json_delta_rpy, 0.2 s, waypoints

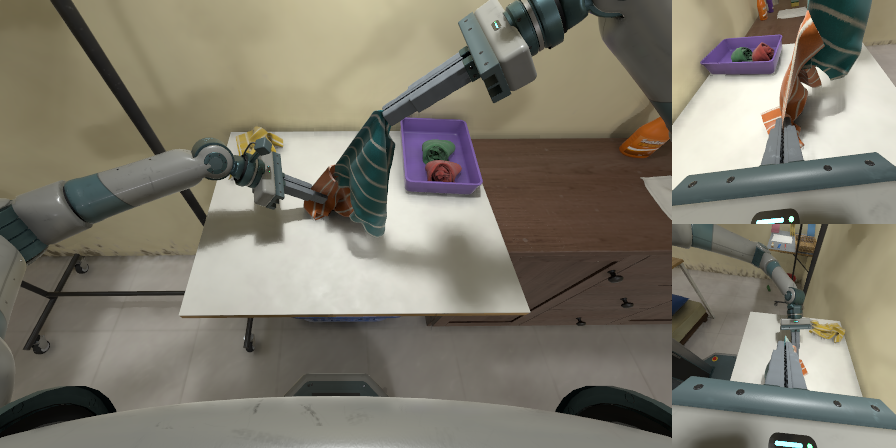R 508 -85 1174, 3 76 -65, 100 -4 -1, 2. L 584 37 884, 14 -78 -61, -99 -17 0, 2. Base. Head 0 56. Camera 127 0 1447, 56 0 -83, 0 -100 0

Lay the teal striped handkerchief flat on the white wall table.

{"right": {"position": {"x": -0.3, "y": -1.1, "z": 2.9}, "rotation": {"roll": 0.6, "pitch": 0.0, "yaw": 0.1}, "grip": 0.00}, "left": {"position": {"x": 2.2, "y": 3.9, "z": -4.9}, "rotation": {"roll": 0.2, "pitch": 0.2, "yaw": 0.1}}, "head": {"pan": 0.1, "tilt": 0.0}}
